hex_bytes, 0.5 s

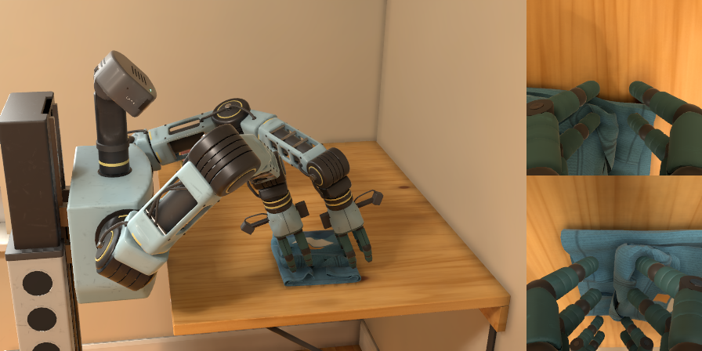R 82 795 1406, 32 95 6, -17 0 99, 33, tips 18 -22 131, 19 27 132, -19 21 131, -19 -21 131. L 212 795 1424, 33 94 5, 17 0 -99, 27, tips 19 21 131, 19 -21 131, -19 -22 131, -19 22 131. Base. Camera 835, 0 39 92, 100 -1 0

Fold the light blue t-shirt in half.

80467680A8067EC7FCC0E8008008008007C58008008008008008008007F997C802800800800C21800800800800800800800800800800800800800800800
